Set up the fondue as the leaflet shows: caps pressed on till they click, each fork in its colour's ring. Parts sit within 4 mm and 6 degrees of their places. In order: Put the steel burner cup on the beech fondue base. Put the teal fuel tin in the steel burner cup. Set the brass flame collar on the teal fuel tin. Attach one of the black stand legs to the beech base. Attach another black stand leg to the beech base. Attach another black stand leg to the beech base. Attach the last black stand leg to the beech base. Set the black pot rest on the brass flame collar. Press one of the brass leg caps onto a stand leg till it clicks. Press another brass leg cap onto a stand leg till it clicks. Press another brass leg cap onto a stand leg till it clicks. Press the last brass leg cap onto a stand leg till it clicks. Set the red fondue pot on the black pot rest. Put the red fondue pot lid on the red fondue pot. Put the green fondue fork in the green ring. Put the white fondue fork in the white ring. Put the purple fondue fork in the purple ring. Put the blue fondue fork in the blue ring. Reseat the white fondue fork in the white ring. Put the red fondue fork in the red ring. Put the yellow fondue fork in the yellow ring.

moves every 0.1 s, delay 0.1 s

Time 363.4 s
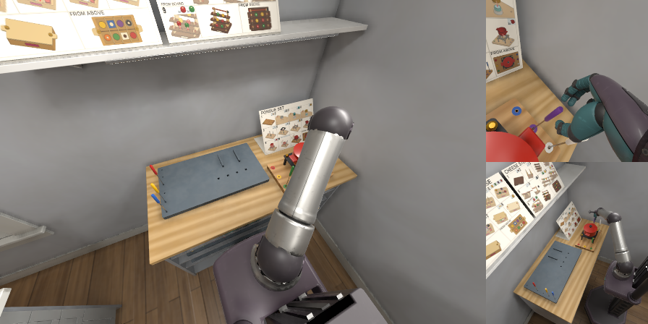C549 R621652422505599510572490568034t515524624i524574625m506573625r490540566l478539559e553563333

R438480476500485500500i500499500
R432484473499483500500
R430488472499483500500
R430491472499482500500
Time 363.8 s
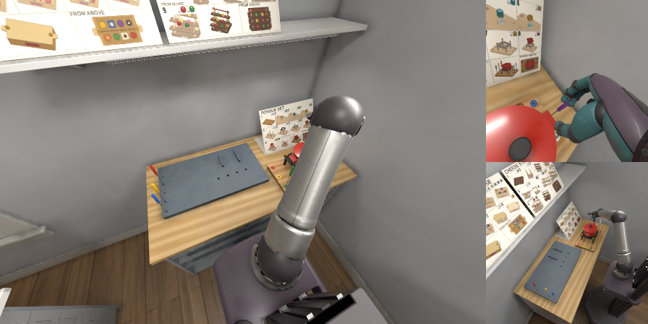C549 R604645416504599511561489578034t515522624i524572625m506572625r490540566l478539559e548550323

R429493471499482500500
R429494471500482500500
R429495471500482499500
R430495472499482499500
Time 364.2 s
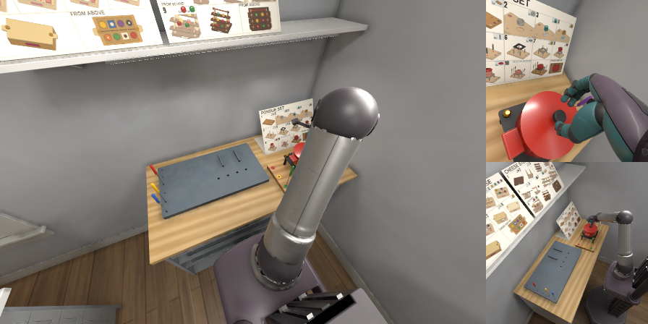C549 R581643407502599511545490589034t515522624i524572625m506572625r490540566l478539559e543542311

R429496472499482500500
R429497472499482500500
R429498472499482500500
R430498472499482500500
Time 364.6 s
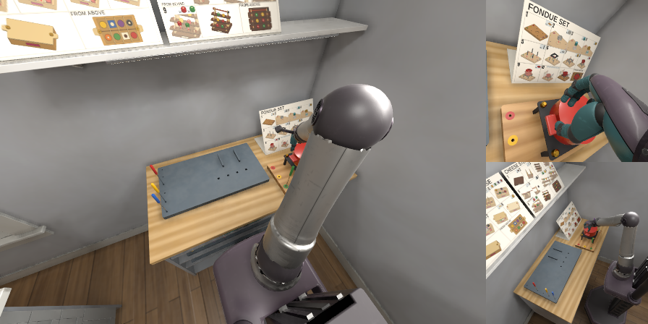C549 R559642399501599510526490596034t515522624i524572625m506572625r490540566l478539559e538536301

R430498472499483500500
R430499472499483500500
R429499472499482500500
R429500472500482500500
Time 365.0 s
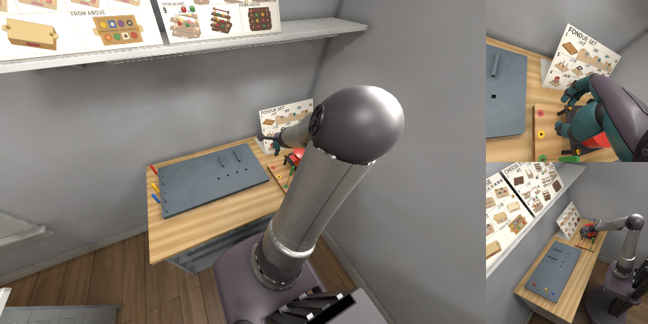C549 R536641390500600510507490599034t515522624i524572625m506572625r490540566l478539559e534533292

R430500472500482500500
R430500473500482500500
R430500473499482500500
R430500473499482500500
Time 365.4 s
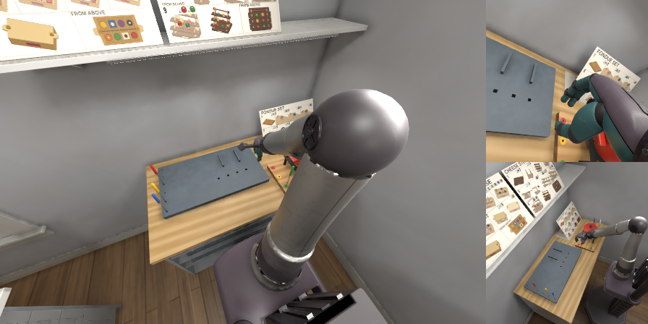C549 R514641381499600509488490599034t515522624i524572625m506572625r490540566l478539559e530531287

R429501472499482500500
R429501472499483500500
R429501472499483500500
R429501473499482500500
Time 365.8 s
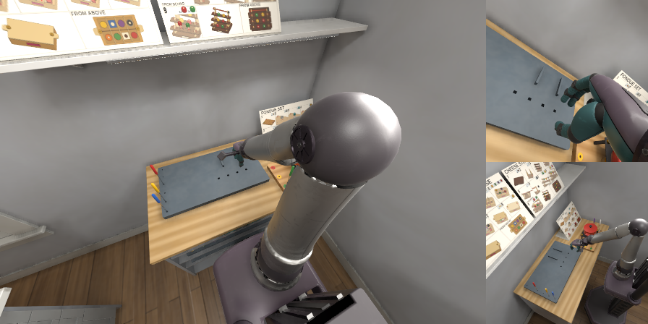C549 R491641373497600508468491594034t515522624i524572625m506572625r490540566l478539559e525531284

R430501473499482500500
R430502473500482500500
R430502472500482500500
R429503472500482500500
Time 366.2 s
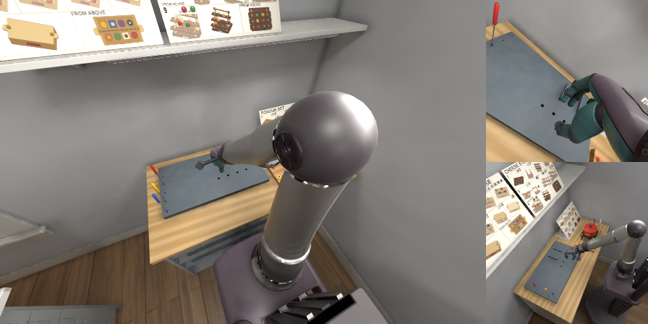C549 R469642365497600507451493587034t515522624i524572625m506572625r490540566l478539559e520531285

R429503472499482500500
R429503472499483500500
R430504472499483500500
R431505472500482500500
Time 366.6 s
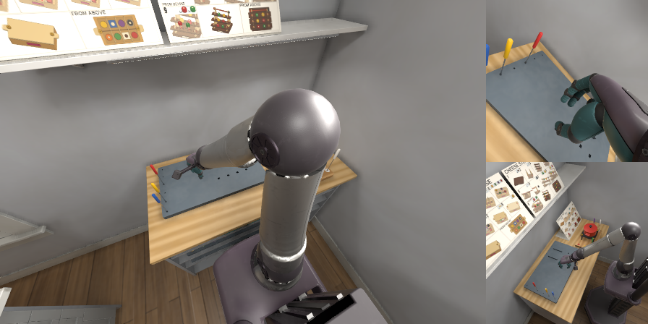C549 R446643356496600505435493575034t515522624i524572625m506572625r490540566l478539559e513532288

R431506472500482500500
R431507472500482500500
R432509472499483500500
R436512474499484500500
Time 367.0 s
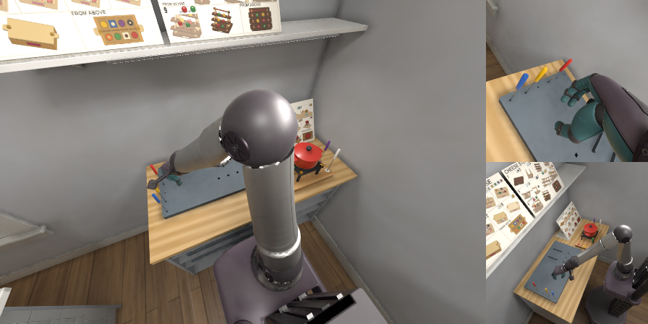C549 R424645347496600504421494561034t515522624i524572625m506572625r490540566l478539559e503535294

R446515477500486501500
R458518482500489501500
R474514488500493501500
hold
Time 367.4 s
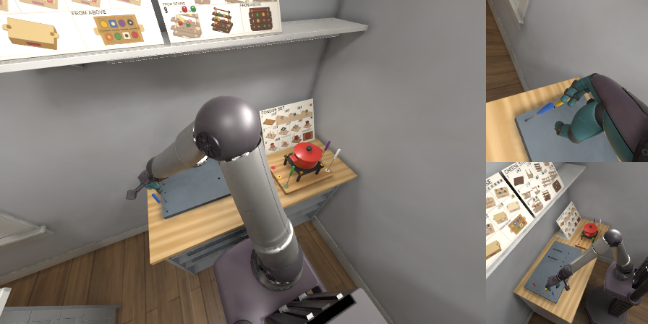C549 R405649340496600503412495548034t515522624i524572625m506572625r490540566l478539559e493540300

hold
hold
hold
hold
